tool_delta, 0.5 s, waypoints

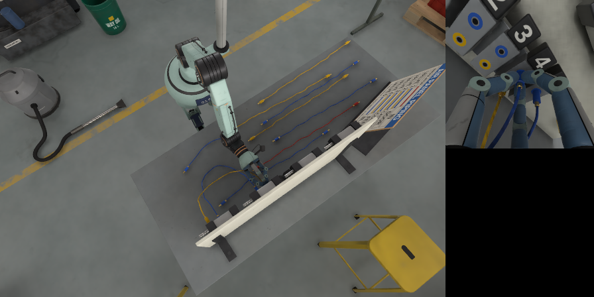R 86 1125 281, 57 10 -81, -73 -39 -56, 6, tips 0 -10 146, 10 6 146, -10 6 146. Base. Camera 2083, -8 93 36, 100 8 0

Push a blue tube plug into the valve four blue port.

R500500498500500500511t500492501i506503501m496502501 B500500500
